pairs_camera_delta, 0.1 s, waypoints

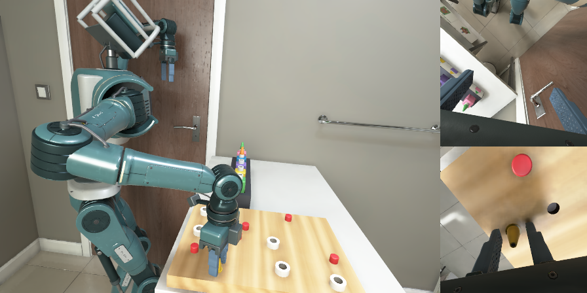R -5 272 573, -7 95 29, 42 -24 87, 35. L -236 -305 1105, -7 95 29, -45 -29 84, 110. Base. Camera 479, 7 -95 -29

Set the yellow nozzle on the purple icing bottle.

R: position x=+0 y=-1 z=+0 rotation rx=-0.2 ry=-0.1 rz=-0.2 grip=-25 | L: position x=+0 y=+0 z=+1 rotation rx=+0.2 ry=+0.0 rz=+0.1 | base forward=+0 left=+0 turn_left=+0.0
